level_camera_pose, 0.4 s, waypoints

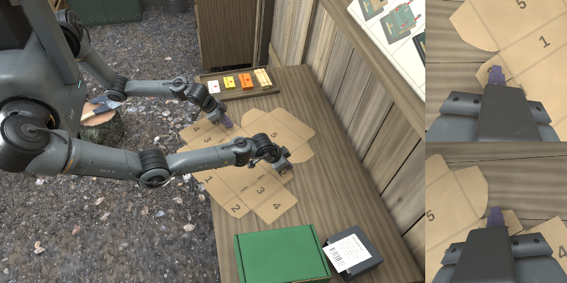R 241 962 684, 56 81 17, 29 0 -96, 0. L 27 964 911, 58 81 -3, -6 1 -100, 0. Base. Camera 989, -3 76 65, 100 5 0
R560741421556581517529500404000 L507741478558581497494501400000 B500500500

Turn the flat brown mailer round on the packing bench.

R553743417556581517529500404000 L507743479558581497495500400000
